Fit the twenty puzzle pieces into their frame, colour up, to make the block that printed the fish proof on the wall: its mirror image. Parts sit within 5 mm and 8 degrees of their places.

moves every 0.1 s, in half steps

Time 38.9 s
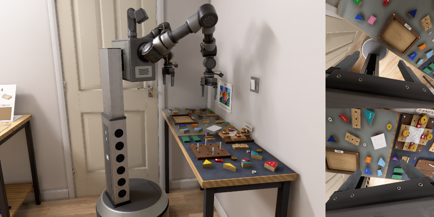C513 R568577643500600500548500413110e557458607 L506567719500600500549500413110e501464771

hold
B500500498
B500500494
B500500488
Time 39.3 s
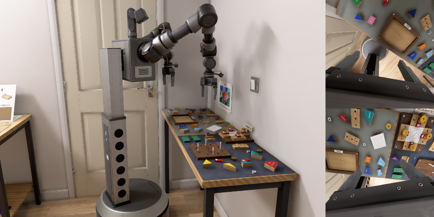C513 R568577642500600500548500412110e557458607 L506567719500600500548500412110e502464771

B500500482
B500500475
R499500498 B500500469
B500500463
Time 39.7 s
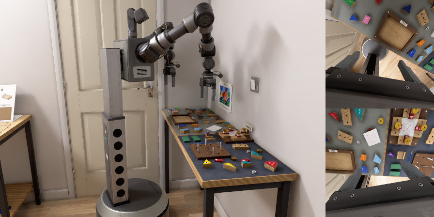C513 R564578632500600500541500409110e551458599 L509567713500600500541500409110e507464766

R499500498 B500500458
B500500453
R499500498 L499500498 B500500448
B500500443
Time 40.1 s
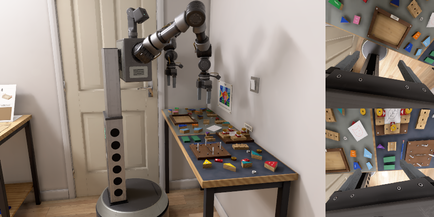C513 R555578614500600500528500404110e538458584 L512567702500600500528500404110e517464755

B500500438
B500500434
R497498499 B500500431
R497498499 B500500426
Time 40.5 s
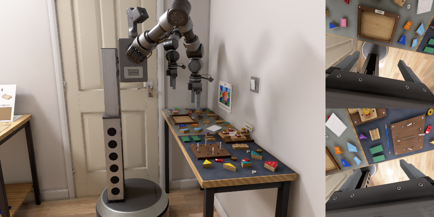C513 R538577591500600500508500400110e517458566 L513567687500600500508500400110e529464739

B500500422
B500500420
B500500418
B500500415
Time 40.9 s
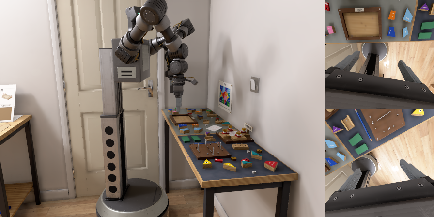C513 R513577569500600500485500401110e487458550 L511567668500600500485500401110e538464715

R498500501 B500500413
B500500414
B500500412
B500500411
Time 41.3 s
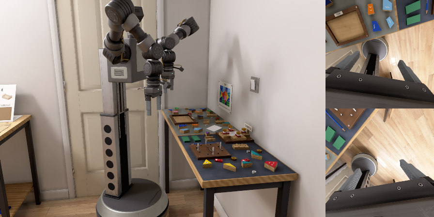C513 R480578553500600500460500408110e450458541 L504567649500600500460500408110e542464688

B500500411
B500500412
B500500411
B500500413
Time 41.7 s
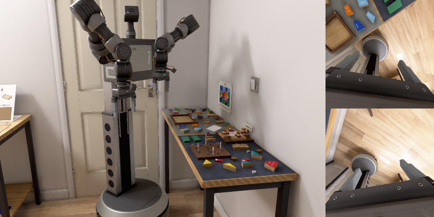C513 R445578546500600500438500422110e412458542 L492567632500600500438500422110e539464660

B500500415
B500500418
B500500419
B500500423
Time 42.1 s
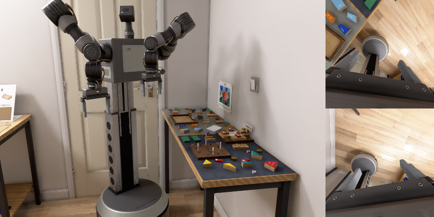C513 R411578547500600500421500439110e378458551 L477567620500600500421500439110e529464636

B500500425
B500500429
B500500432
B500500437
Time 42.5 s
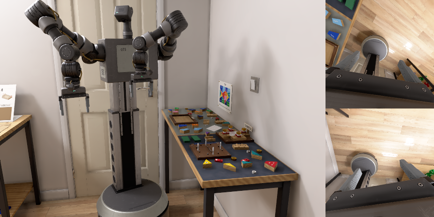C513 R383578555500600500410500456110e351458566 L463567613500600500410500456110e517464617

R503498501 B500500442
B500500448
B500500452
R502500499 B500500458
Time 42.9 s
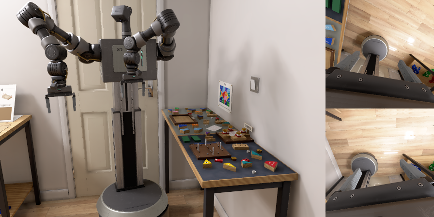C513 R364577564500600500405500470110e333458581 L452567609500600500405500470110e505464605

B500500463
B500500469
B500500475
B500500481
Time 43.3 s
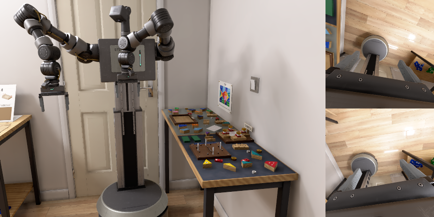C513 R354578570500600500402500478110e324458590 L445567608500600500402500478110e497464598

B500500486
R504500498 L503500501 B500500493
B504500498
B514500500
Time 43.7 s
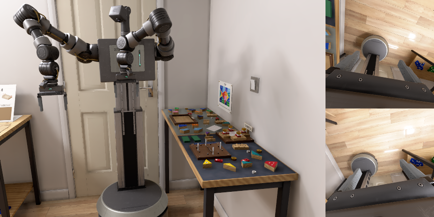C513 R352578572500600500402500480110e321458593 L443567608500600500402500480110e494464596

B529500500
B543500501
B554500501
R502504490 B560500501
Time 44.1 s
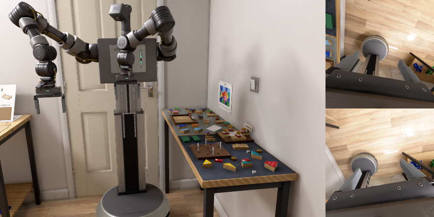C513 R355577556500600500402500480110e325458577 L447567592500600500402500480110e498464580

B560500500
L501498502 B557500500
B550500500
B538500500
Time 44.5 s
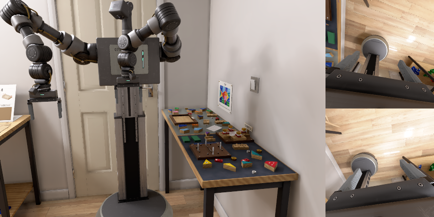C513 R360578532500600500402500480110e330458553 L452567568500600501402500480110e503464557

B523500500
hold
B501500504
B499500510
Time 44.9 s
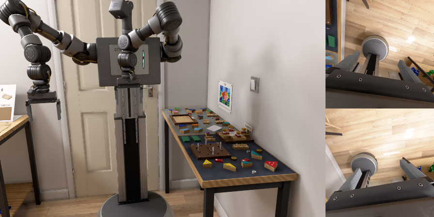C513 R362578526500600500402500480110e331458547 L453567562500600500402500479110e504464551

B500500517
B500500523
B500500529
R503500496 B500500535
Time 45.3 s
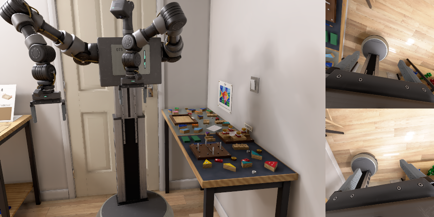C513 R370578520500600500404500473110e337458540 L459567563500600500404500473110e509464555

B500500540
L501498506 B500500546
R503498501 B500500552
B500500556
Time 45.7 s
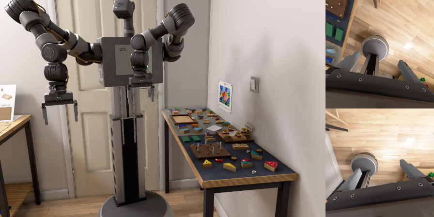C513 R388577511500600500409500460110e351458527 L469567567500600500409500459110e520464565

B500500560
B500500566
B500500570
L502500504 B500500574
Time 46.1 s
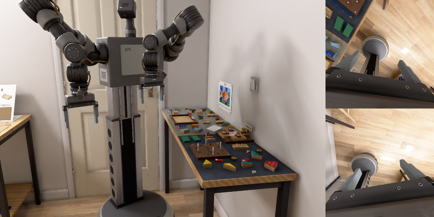C513 R414577503500600500418500443110e374458512 L483567573500600500418500443110e533464580

B500500577
R503500501 B500500580
B500500583
B500500584
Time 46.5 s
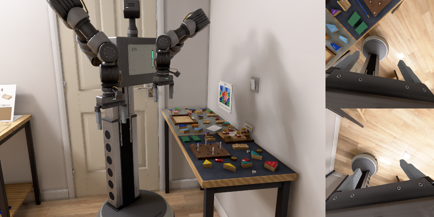C513 R448578500500600500434500425110e406458500 L499567584500600500434500425110e545464603

B500500587
B500500587
B500500589
B500500590
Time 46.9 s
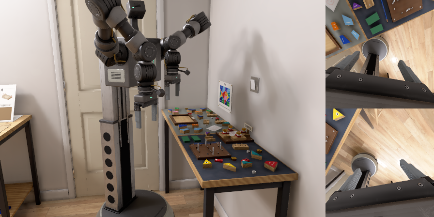C513 R483578505500600500455500411110e443458495 L511567600500600500455500411110e551464629

B500500590
B500500589
B500500586
B500500585
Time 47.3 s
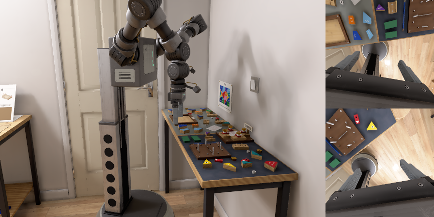C513 R516577520500600500479500402110e480458500 L519567619500600500479500402110e550464657

B500500584
B500500582
B500500580
B500500575
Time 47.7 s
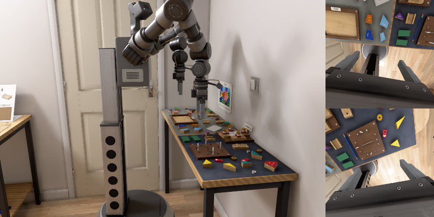C513 R543578541500600500503500400110e513458512 L522567637500600500503500400110e543464682

B500500572
B500500567
B500500564
R499500498 B500500559
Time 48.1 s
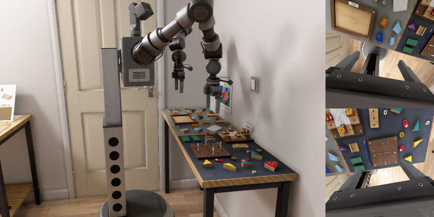C513 R560577562500600500522500402110e537458529 L522567653500600500522500403110e533464702

B500500554
B500500548
B500500544
R497500499 B500500538
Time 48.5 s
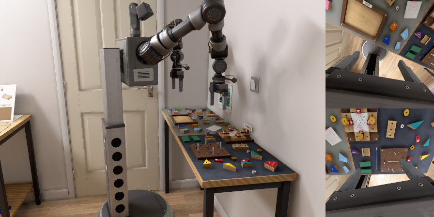C513 R570578579500600500535500406110e553458544 L519567663500600500536500407110e523464714

B500500532
R499500498 B500500526
B500500520
L501498497 B500500513
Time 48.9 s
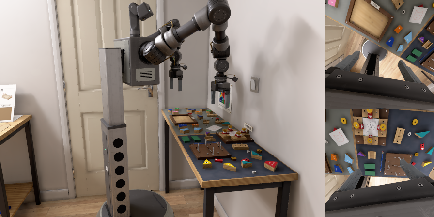C513 R574578588500600500542500409110e560458553 L517567669500600500542500409110e517464720

R498500496 B500500507
hold
L499500498
hold
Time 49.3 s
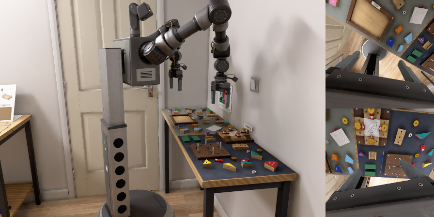C513 R574578589500600500543500410110e561458554 L517567669500600500543500410110e516464721

hold
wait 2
R500498496
R504496489499502498500
R506492481498506496500
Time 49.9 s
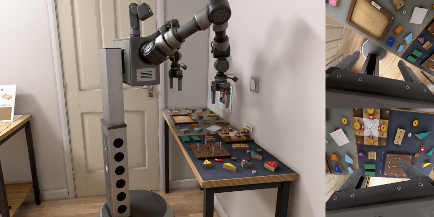C513 R575577588500600500542500409110e560458553 L517567669500600500543500410110e516464721

R510490475500508496500
R511486468500510496500
R510484462499512494500
R511484454499514494500e472488467
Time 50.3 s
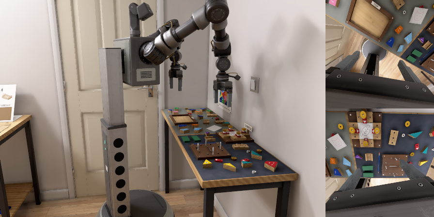C513 R577575581504600499536498407110e556456547 L517567669500600500543500410110e516464721

R508484449499516494500
R508484445499518494500
R504484440499518494500
R500488437501520493500
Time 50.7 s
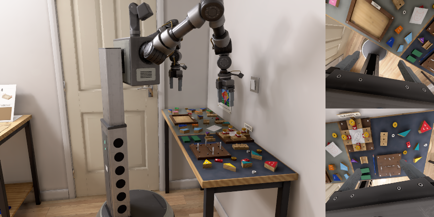C513 R578572570508600499524497403110e549455538 L517567669500600500543500410110e516464721

R494492438502522495500
R489496441504522496500
R486502444505522497500
R481508449506522499500e449530438
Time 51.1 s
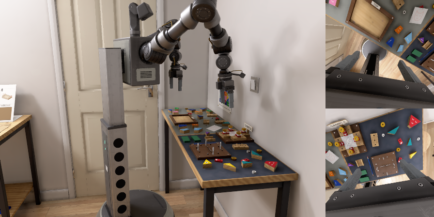C513 R577571558511599500509499400110e539458526 L517567669500600500543500410110e516464721

R478516455506520499500e452540439
R473524464509520500500e453548441
R470532475511518504500e460554446
R468538485512516505500e464562449
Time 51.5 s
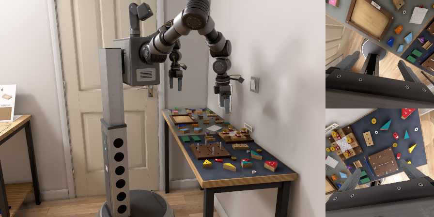C513 R571575550511599505495506400110e529467514 L517567669500600500543500410110e516464721

R468542498512512505500e471568454
R470546511514510506500e477572462
R471548523515506508500e484578468
R473548536513504509500e494582474
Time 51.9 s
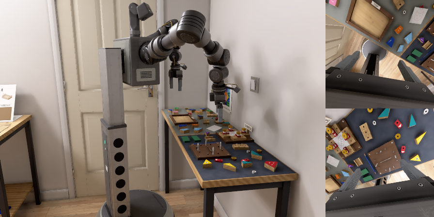C513 R565585552507599515487515402110e524482505 L517567669500600500543500410110e516464721

R477546545513500509500e507582488
R480546554513496509500e514578493
R483542560512492507500e521576501
R487534564510488506500e531568509
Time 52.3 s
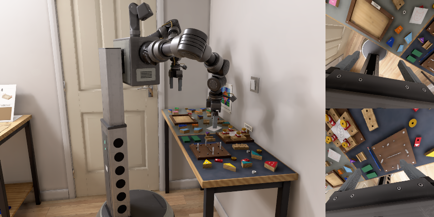C513 R561594562501597524488524404110e526498504 L517567669500600500543500410110e516464721

R490530565508486507500e539558516
R493524563505484506500
R498520563504482504500
R501512560504480503500e548542530
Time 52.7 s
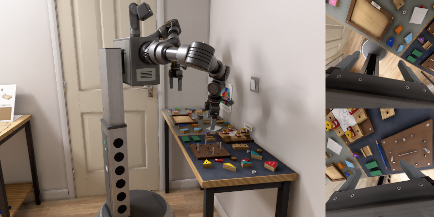C513 R560599575494596528498528404110e535509508 L517567669500600500543500410110e516464721

R502508555500478500500e552524532
R506502548497478499500e558508541
R511498541495478498500e556500541
R515494535494478496500e552496541
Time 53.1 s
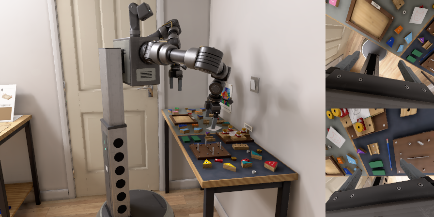C513 R561600585490596526512527404110e546512515 L517567669500600500543500410110e516464721

R516492528491480495500e550490542
R519488520490482494500e544484539
R520486514489482492500e541476538
R521484510488484493500e535472534
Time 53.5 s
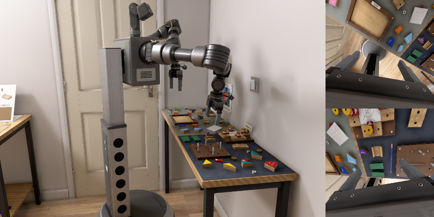C513 R564598589490598519525521405110e555509523 L517567669500600500543500410110e516464721

R523482506488486493500e532474533
R523482502488486493500e528474531
R521482498489488492500e523470529 Le501500502
R521482497489490492500e520468526
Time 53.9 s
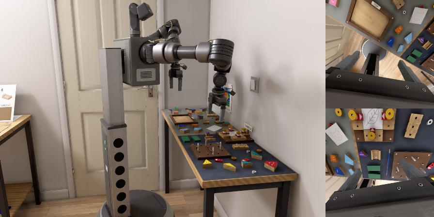C513 R569595590495599509537510407110e560503530 L517567669500600500543500410110e516464721

R520484495490492494500e516474523
R518484496491494495500e513476518
R515486495493494495500e508482512
R513488494493496495500e507480510
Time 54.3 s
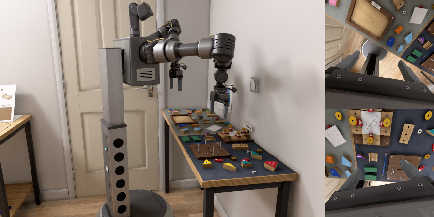C513 R573591589498600502541503409110e563498533 L517567669500600500543500410110e516464721

R509492496
R505494497497498499500
hold
hold
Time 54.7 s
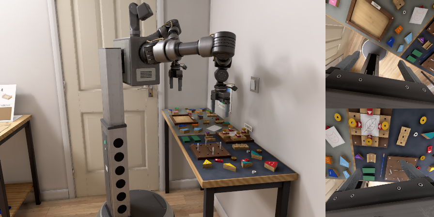C513 R574590588500600500543500410110e564497534 L517567669500600500543500410110e516464721

hold
R501500506500494500460 L499506512502494499460
R503502514498486501460 L498512528501488497460
R503504525498478501460 L496520546502478495460
